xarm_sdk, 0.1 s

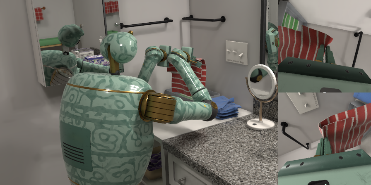R 666 -26 1152, 96 20 -21, -23 5 -97, 2. L 692 123 1145, 96 12 -24, 24 -4 97, 8. Base. Camera -845 -1006 1508, 71 65 -28, 66 -75 -7
right.set_servo_cartesian([665.7, -25.7, 1151.7, -102.4, 5.4, -79.5])
right.set_gripper_position(16)
left.set_servo_cartesian([692.2, 122.7, 1145.4, 103.8, -3.8, 96.4])
left.set_gripper_position(59)
base.move(0.0, 0.0, 0.0)

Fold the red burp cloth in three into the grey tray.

right.set_servo_cartesian([665.6, -26.8, 1151.6, -102.3, 5.4, -79.5])
right.set_gripper_position(0)
left.set_servo_cartesian([692.2, 121.7, 1145.5, 103.8, -3.9, 96.4])
left.set_gripper_position(38)
base.move(12.3, 1.0, 0.6)
